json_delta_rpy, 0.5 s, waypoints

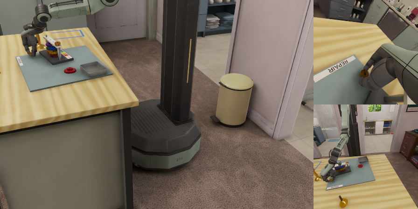R 708 -198 772, 6 3 -100, 44 -90 0, 12, tips 19 35 149, 20 79 150, 8 54 76, -14 52 67. Base. Camera 820 1522 1418, -40 -76 -52, -89 45 2

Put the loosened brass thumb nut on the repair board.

{"arm": {"position": {"x": 0.0, "y": 0.0, "z": -4.0}, "rotation": {"roll": -0.1, "pitch": 0.1, "yaw": 0.2}, "grip": 0.00, "thumb": {"thumb_x": -0.5, "thumb_y": 2.0, "thumb_z": -0.5}, "index": {"index_x": 0.0, "index_y": -3.0, "index_z": -0.5}, "middle": {"middle_x": 0.0, "middle_y": -0.7, "middle_z": 0.6}, "ring": {"ring_x": 0.0, "ring_y": 0.1, "ring_z": 0.0}}}
